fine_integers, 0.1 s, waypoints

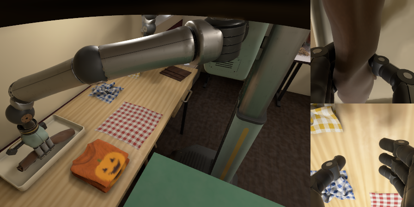R 529 -163 922, 15 -1 -99, -99 3 -15, 48, tips 0 -34 145, 23 32 146, 0 32 147, -23 32 146. L 648 558 825, 15 0 -99, 99 -1 15, 6, tips 0 13 144, 23 -10 146, 0 -11 146, -23 -9 146. Base. Camera 36 749 1446, 32 -70 -64, -91 -42 1
52919,-16283,92236,-21161,21839,-1682,4840,0,-3391,14500,2303,3220,14634,0,3219,14653,-2303,3233,14650,64794,55802,82546,21519,21338,1647,552,0,1253,14376,2303,-977,14610,0,-1069,14593,-2303,-935,14587,0,0,0

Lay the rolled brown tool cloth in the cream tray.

52943,-16369,92198,-21156,21834,-1660,4887,0,-3309,14506,2303,3199,14636,0,3210,14654,-2303,3196,14651,65241,55790,81346,21611,21424,1469,0,0,1050,14293,2303,-955,14543,0,-897,14530,-2303,-970,14571,21,14,-1
